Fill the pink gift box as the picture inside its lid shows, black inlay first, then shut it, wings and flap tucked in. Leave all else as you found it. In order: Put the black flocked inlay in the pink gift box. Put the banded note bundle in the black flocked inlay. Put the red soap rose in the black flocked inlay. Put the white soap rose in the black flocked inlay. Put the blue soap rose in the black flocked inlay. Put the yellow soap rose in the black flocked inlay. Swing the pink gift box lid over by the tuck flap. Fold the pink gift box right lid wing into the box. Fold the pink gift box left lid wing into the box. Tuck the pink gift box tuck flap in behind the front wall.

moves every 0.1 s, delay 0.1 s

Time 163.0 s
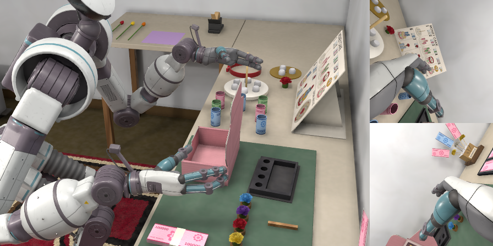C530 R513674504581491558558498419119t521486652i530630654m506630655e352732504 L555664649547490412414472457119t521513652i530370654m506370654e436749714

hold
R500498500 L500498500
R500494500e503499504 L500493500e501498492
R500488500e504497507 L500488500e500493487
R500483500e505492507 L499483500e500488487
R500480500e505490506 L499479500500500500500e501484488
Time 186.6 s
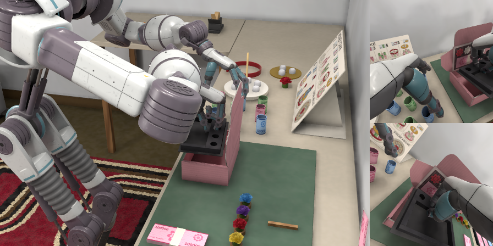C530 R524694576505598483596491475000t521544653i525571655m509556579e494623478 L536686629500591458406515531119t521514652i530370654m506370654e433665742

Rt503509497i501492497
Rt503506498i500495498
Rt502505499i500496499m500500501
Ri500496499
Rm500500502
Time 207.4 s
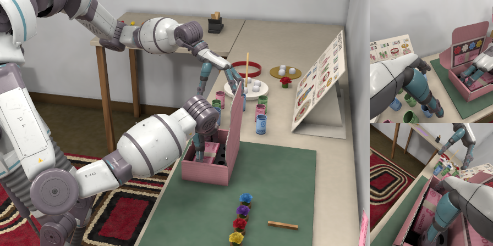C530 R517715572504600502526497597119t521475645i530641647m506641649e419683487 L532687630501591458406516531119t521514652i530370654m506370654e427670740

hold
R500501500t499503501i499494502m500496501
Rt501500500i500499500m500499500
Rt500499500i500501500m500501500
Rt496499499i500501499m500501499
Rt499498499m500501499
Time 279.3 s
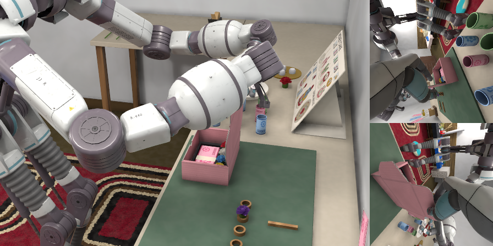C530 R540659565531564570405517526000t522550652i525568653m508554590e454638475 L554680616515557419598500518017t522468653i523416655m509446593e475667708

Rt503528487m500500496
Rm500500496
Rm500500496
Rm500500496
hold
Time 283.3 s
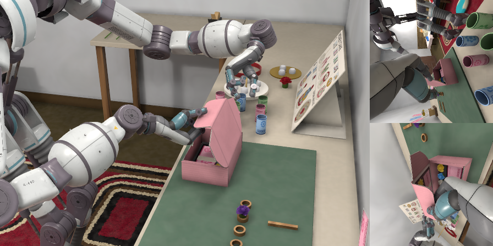C530 R516678572574468560549586486000t523550652i526568653m509555579e386675463 L554680616515557419598500518017t522468653i523416655m509446593e475667708

R507508497495501482500
R508508497496501482500
R506507497496500485500
R504506498497500489500
R503504498499501494500
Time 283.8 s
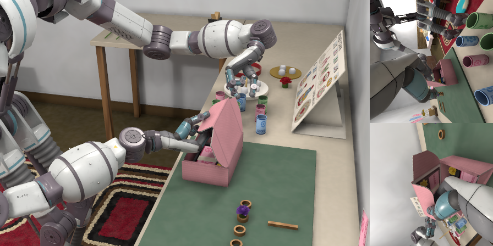C530 R519681571562454564570568480000t523550652i526568653m509555579e375689478 L554680616515557419598500518017t522468653i523416655m509446593e475667708

hold
hold
hold
R499498500502501504500
R499495500503501510500
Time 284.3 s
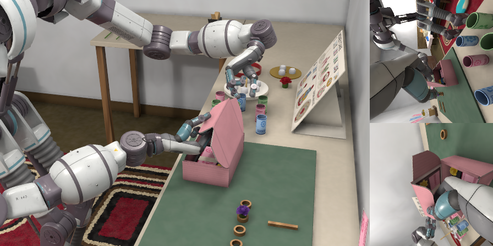C530 R519681571564454562569569480000t523550652i526568653m509555579e375690478 L554680616515557419598500518017t522468653i523416655m509446593e475667708

R499492500504502514500
R499493499505502516500
R498493500505502517500e523478479
R499491500505502517500e523479482
R500490500505501517500
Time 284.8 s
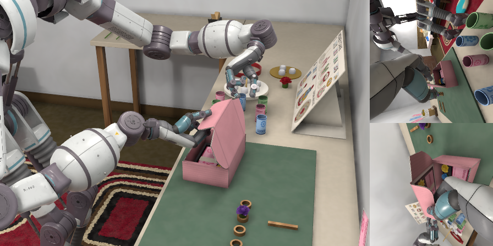C530 R519678570578470554545588485000t523551652i526568653m509555579e388677466 L554680616515557419598500518017t522468653i523416655m509446593e475667708

R502490499505500517500
R503491499505499517500
R504489499506499517500
R504489499505499517500
R504489500505499517500
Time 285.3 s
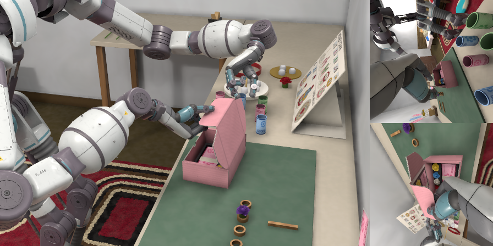C530 R521674569585488552517598495000t523551651i526568653m509555579e399667459 L554680616515557419598500518017t522468653i523416655m509446593e475667708

R504489500505499518500
R504489499505499517500
R503490499504499514500
R503493500503499510500
R502496500502499505500
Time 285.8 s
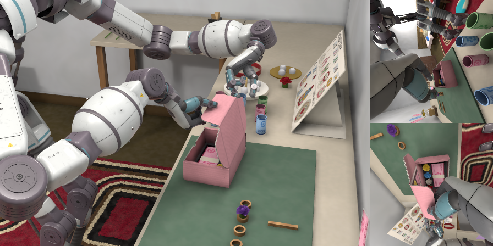C530 R522669568585509552486599504000t522551651i526568653m509555579e413654455 L554680616515557419598500518017t522468653i523416655m509446593e475667708

hold
hold
Rt503521491i503479490
Rt501507498i501493498
Rt500499500i501500500
Ri500501500
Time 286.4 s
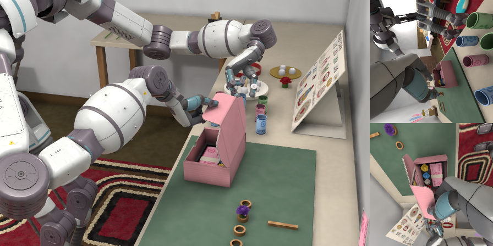C530 R523669568585510553485599505000t522551652i525568653m509555579e413653455 L554680616515557419598500518017t522468653i523416655m509446593e475667708

Rt500500499
Rt500500499i500500499
Rt500498500i500502500
Rt499491500i499509500m500499504
Rt499487501i498511501m500499508
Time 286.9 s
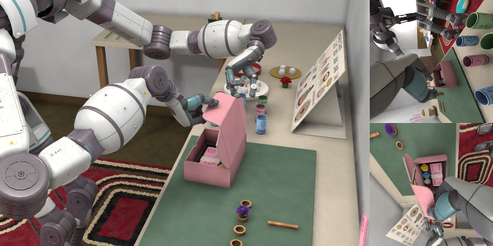C530 R523669569584510553485599505000t523547652i526571653m509555579e414653455 L554680616515557419598500518017t522468653i523416655m509446593e475667708

Rt499486501i498508501m500498509
Rt499495501m500500508
Ri499500501m500500503
Rm500500503
Rt500502500m500501503
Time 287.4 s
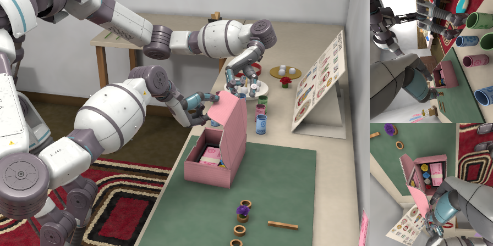C530 R523669569584510553485599505013t521534653i523581655m509554590e413653455 L554680616515557419598500518017t522468653i523416655m509446593e475667708

hold
hold
R487497499t500498500i499503499
R474494497500500501500e484499492
R467493492502501503500
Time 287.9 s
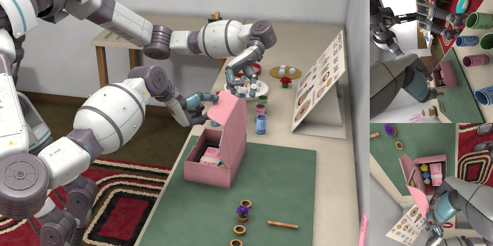C530 R521668568584510553485599505013t521534653i523581655m509555593e412653454 L554680616515557419598500518017t522468653i523416655m509446593e475667708

R468494485504502507500i500501500
R475497478507503511500
R484500473509503514500
R490502471510503515500
R493502470511504516500
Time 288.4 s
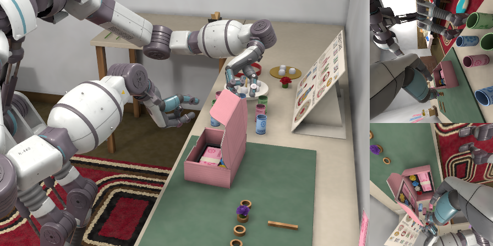C530 R505666558585519550468593518016t521533653i523584654m509555593e396642443 L554680616515557419598500518017t522468653i523416655m509446593e475667708

R496503470511504516500
R499504471510504516500
R502505472510503516500
R505505473510503516500
R507506473510504515500
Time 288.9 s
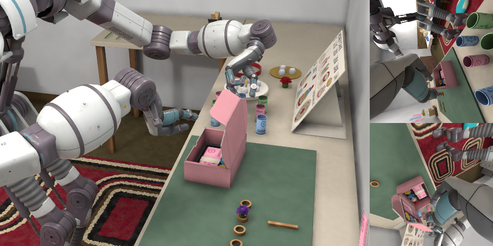C530 R504669542580535548445574538016t521533653i523584654m509555593e389634438 L554680616515557419598500518017t522468653i523416655m509446593e475667708

R510506475510504515500
R513507476510504516500
R515507477511504516500
R518508479510504515500
R519509480510504515500
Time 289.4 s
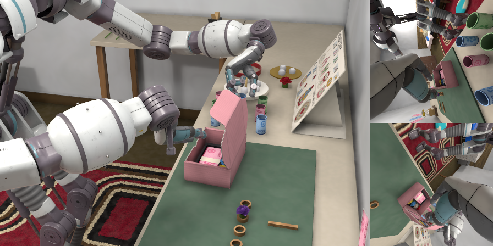C530 R508673530573546550432549554016t521533653i523584654m509555593e390635439 L554680616515557419598500518017t522468653i523416655m509446593e475667708

R521509481510505515500
R523509482510505515500e523509509
R525510484510504515500e527509511
R525510486509504515500
R522508489507504512500
